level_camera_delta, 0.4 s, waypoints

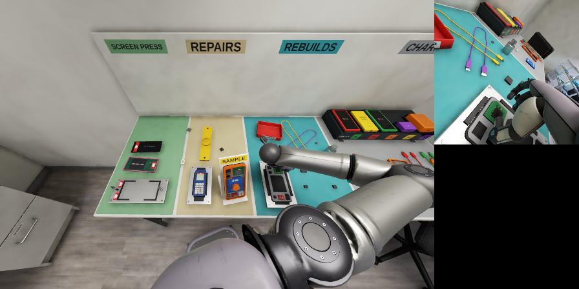R 275 581 287, 2 99 14, 100 -2 -2, 24, tips 13 14 90, 14 64 92, 5 36 57, -8 34 51. Base. Head -21 55. Camera 627, 0 82 57, 100 0 0

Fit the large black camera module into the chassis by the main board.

R478450574527523496492t500505500i500492500m500500505r500499504 B500500500
